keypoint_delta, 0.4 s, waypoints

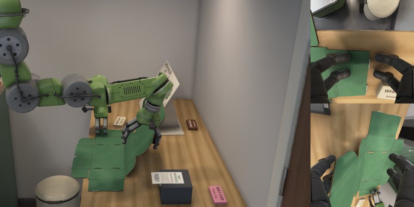R -32 713 1382, -28 96 9, -94 -26 -21, 110, tips 18 -63 147, 18 63 146, -18 63 146, -18 -64 146. L -227 859 1758, 3 100 6, -9 -6 99, 45, tips 18 31 131, 18 -30 130, -18 -31 131, -18 31 131. Base. Camera 861, 2 37 93, 100 -4 0

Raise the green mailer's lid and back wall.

R422487497508500500498501499t500501500i500500500m500500500r500503501 L498511497499498512502502492t500500500i500490507m500496503r500500500 B500500500
